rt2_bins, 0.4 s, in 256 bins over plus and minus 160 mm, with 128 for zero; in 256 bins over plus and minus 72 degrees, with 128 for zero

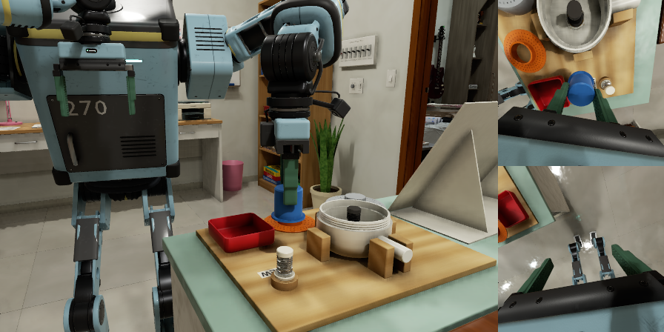R 299 1 253, 0 0 -100, 0 -100 0, 110. L 532 305 129, 0 1 -100, 96 -27 0, 45. Base. Camera 1043 99 297, -94 26 -22, 27 96 0

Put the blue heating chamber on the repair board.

0 128 128 128 128 128 128 0 128 118 84 128 128 128 174 128 128 128
